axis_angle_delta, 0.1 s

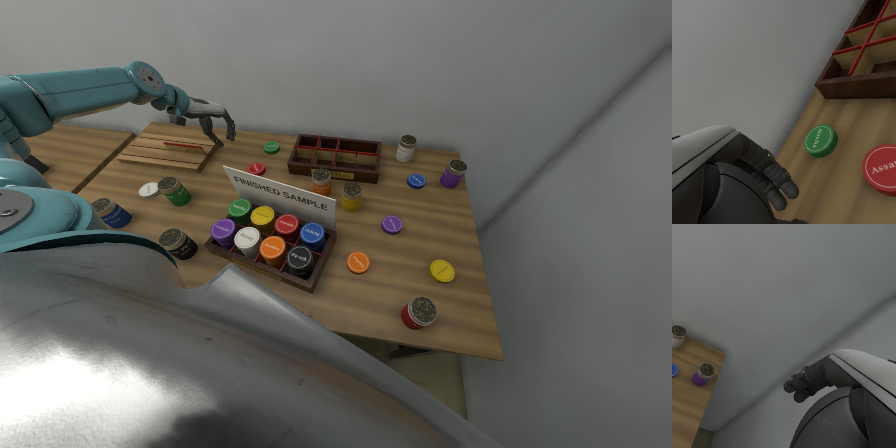R 452 -137 455, 0 0 -100, 100 0 0, 96, tips 15 -12 123, 21 106 124, 4 106 125. L 450 624 83, 2 -1 -100, -100 8 -2, 20, tips 15 -29 125, 21 -64 125, 4 -64 126. Base. Head 31 57. Camera 128 37 508, 47 29 -84, 52 -85 0

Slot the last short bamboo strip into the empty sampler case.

right position: 0.0 0.0 0.0; thumb: 0.0 0.0 0.0
left position: -2.0 4.2 -0.2; rotation: 0.01 0.08 1.00 9.2; thumb: 0.0 0.0 0.0; index: 0.0 0.0 0.0; middle: 0.0 0.0 0.0
head: 0.1 -0.1
